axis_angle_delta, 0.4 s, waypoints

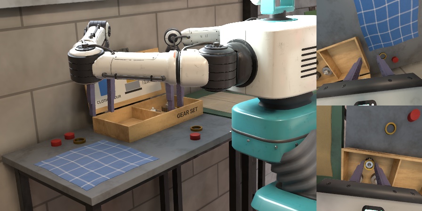R 556 -31 46, 0 0 -100, -18 98 0, 40. L 543 284 103, 9 0 -100, 0 100 0, 56. Base. Camera -669 920 486, 78 -56 -27, -59 -81 -5

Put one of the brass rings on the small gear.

right position: 0.0 0.1 -0.9; gripper: 5.2
left position: 0.0 0.0 0.0; rotation: -0.02 0.98 -0.19 0.1
